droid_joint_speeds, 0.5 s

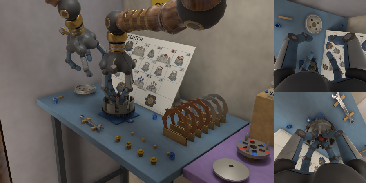R joints -7 60 -82 61 59 -82 -6, 652 211 904, 0 -1 -100, 28 96 -1, 26, tips 0 -23 178, 23 0 178, 0 22 179, -23 0 179. L joints 56 94 -130 106 44 -44 -65, 723 411 980, 46 11 -88, 69 58 43, 77, tips 0 48 179, 48 0 179, 0 -49 179, -49 0 179. Torso joints 516. Base. Camera -146 -354 1307, 80 48 -36, 52 -86 1

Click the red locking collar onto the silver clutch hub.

[0.00, 0.00, 0.00, -0.01, 0.00, 0.00, 0.00, 0.91, 0.000, 0.008, 0.000, 0.000, 0.000, 0.000, 0.001, -0.010, 0.001, 0.011, 0.000, 0.001, 0.00, 0.00, 0.00, 0.00, 0.00, 0.00, 0.00, 0.61, 0.000, 0.000, 0.000, 0.000, 0.000, 0.000, 0.000, 0.000, 0.000, 0.000, 0.000, 0.000, 0.000, 0.000, 0.000, 0.000]
